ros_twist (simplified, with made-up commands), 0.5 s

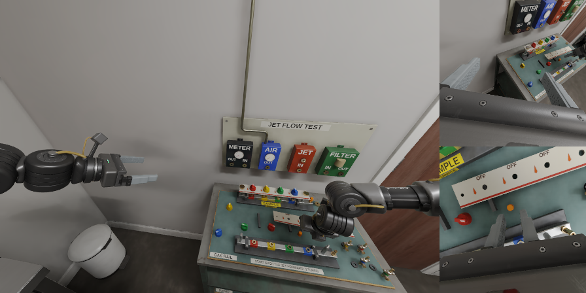R 405 -416 89, 31 -14 -94, -41 -91 -1, 26. L 535 181 386, 48 -73 -49, -83 -56 1, 110. Base. Camera 139 -11 713, 83 -11 -55, -14 -99 0

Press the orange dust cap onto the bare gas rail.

right_twist: {linear: {x: 0.024, y: 0.002, z: -0.055}, angular: {x: -0.04, y: -0.09, z: 0.19}}
right_gripper: {position: 0.026}
left_twist: {linear: {x: 0.000, y: 0.000, z: 0.000}, angular: {x: 0.00, y: 0.00, z: 0.00}}
left_gripper: {position: 0.110}
cmd_vel: {linear: {x: 0.000, y: 0.000}, angular: {z: 0.000}}
